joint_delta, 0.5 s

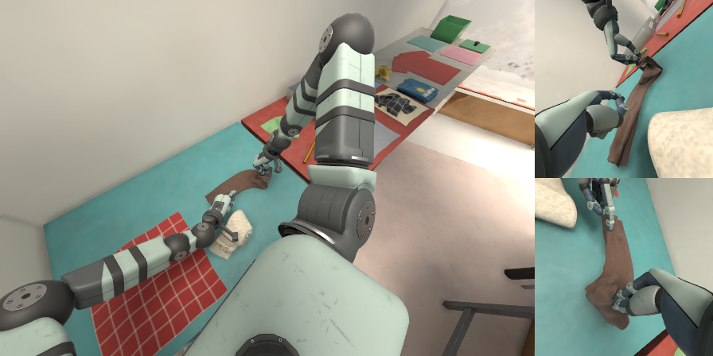R joints 142 46 -22 122 -5 3 -74, 357 -374 872, -21 -11 -97, 88 42 -24, 0, tips 12 33 105, 18 42 105, 4 42 106, -10 38 102. L joints 82 1 53 100 -6 38 -85, 382 -186 848, 18 -31 -93, -43 83 -36, 0, tips 27 -66 79, 24 -92 102, 5 -34 53, -8 -32 49. Torso joints 772. Base. Head -52 58. Camera 96 -57 1491, 32 -42 -85, -79 -62 0

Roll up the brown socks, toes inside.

R405364629422637382657500t502518493i499490496m500495497r500501501 L500500500501500501500500t500500500i500501500m500500500r500500500 B500500500
